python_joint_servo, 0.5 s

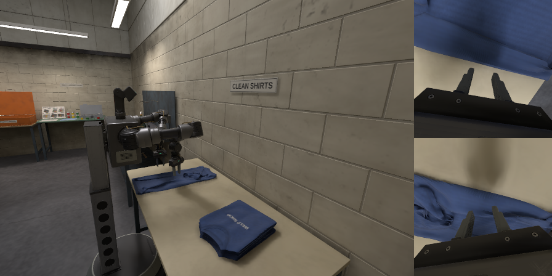R joints 97 12 -112 123 -70 -8 84, 398 -101 110, 4 0 -100, -91 -42 -3, 41. L joints 100 15 -121 135 -62 -13 -67, 346 149 101, 0 0 -100, -100 2 0, 41. Torso joints 765. Base. Camera -88 -1366 722, 50 83 -24, 86 -51 2
right.servo_j([1.686, 0.208, -1.957, 2.147, -1.217, -0.134, 1.470])
right.gripper.move(0.041)
left.servo_j([1.740, 0.264, -2.118, 2.358, -1.088, -0.229, -1.170])
left.gripper.move(0.041)
torso.move(0.765)
base.move(0.000, 0.000, 0.000)

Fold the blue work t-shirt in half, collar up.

right.servo_j([1.621, 0.134, -1.955, 2.278, -1.242, -0.206, 2.048])
left.servo_j([1.718, 0.226, -2.136, 2.374, -1.081, -0.271, -1.123])
